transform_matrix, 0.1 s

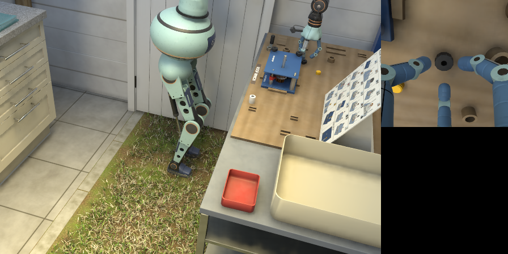R 557 -46 900, -1 0 -100, 34 94 0, 40, tips 0 -28 146, 24 14 146, -25 14 147. Base. Camera 460 -1946 1755, -18 79 -59, 96 27 8
matrix: -0.942 0.337 -0.013 0.557 0.337 0.942 0.000 -0.046 0.012 -0.005 -1.000 0.900; gripper: 0.040; thumb: 0.000 -0.028 0.146; index: 0.024 0.014 0.146; middle: -0.025 0.014 0.147
base: 0.000 0.000 0.000

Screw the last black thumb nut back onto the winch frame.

matrix: -0.942 0.336 -0.007 0.556 0.336 0.942 0.005 -0.046 0.009 0.002 -1.000 0.879; gripper: 0.041
